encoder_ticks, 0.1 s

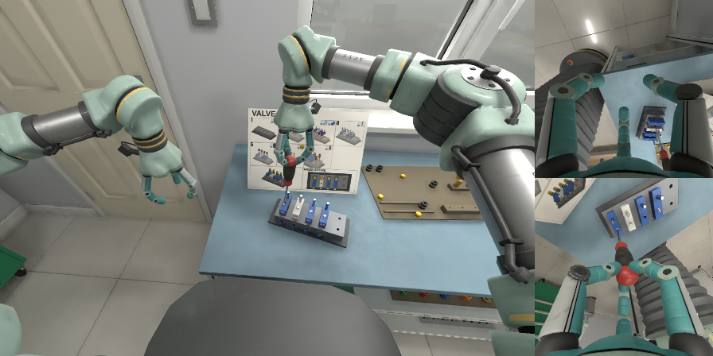R joints 102 9 -94 69 -110 120 -2, 526 -17 1034, -19 0 -98, -92 -36 18, 14, tips 0 -12 143, 13 9 144, -15 9 144. L joints 90 55 -82 116 -128 119 39, 439 274 980, 1 0 -100, 95 32 0, 63, tips 0 39 147, 34 -20 147, -34 -20 146. Torso joints 357. Base. Head 5 46. Camera 107 9 1393, 69 6 -72, 8 -100 0
3205,2150,976,2828,798,3413,2027,14,0,-12,143,13,9,144,-15,9,144,3068,2675,1113,3369,594,3405,2496,63,0,39,147,34,-20,147,-34,-20,146,357,0,0,2048,2101,2568

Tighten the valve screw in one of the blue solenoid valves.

3173,2191,1035,2874,776,3395,2317,0,0,-4,139,-11,1,129,10,1,129,3068,2676,1113,3368,594,3404,2495,63,0,39,147,34,-20,147,-34,-19,146,357,0,0,2048,2101,2568
